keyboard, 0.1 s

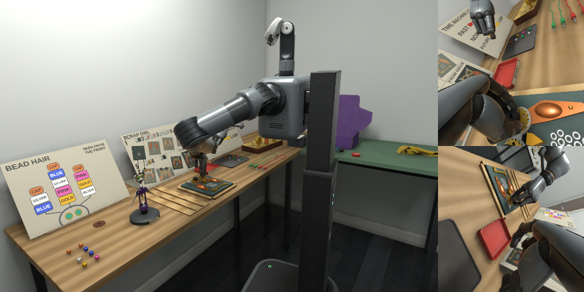R -32 460 1585, -39 90 20, -41 3 -91, 29, tips 17 15 108, 27 77 109, 6 44 74, -13 40 67. L -105 522 1310, -1 100 1, -4 1 -100, 18, tips 17 -30 123, 25 -65 125, 6 -64 124, -13 -41 57. Base. Camera 1378, -1 28 96, 100 4 0

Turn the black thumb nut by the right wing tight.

R> x1 L> a1 s1 e7 x14
